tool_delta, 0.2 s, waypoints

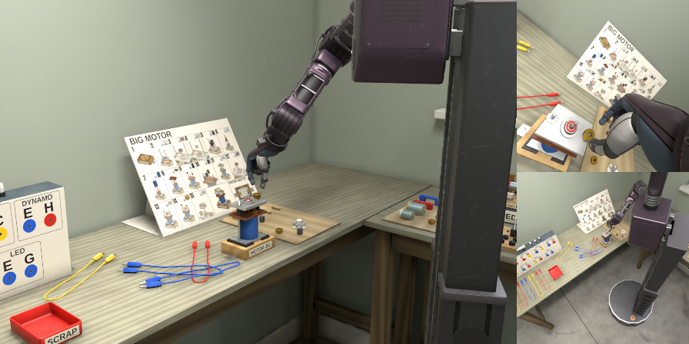R -2 422 1449, 0 100 0, -64 0 77, 15, tips 13 20 104, 13 59 105, 6 36 62, -8 34 56, -18 33 50. Base. Camera 599, 0 26 97, 100 0 0

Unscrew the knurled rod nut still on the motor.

R500500512500500500499t500500500i500499500m500499500r500500500l500500500
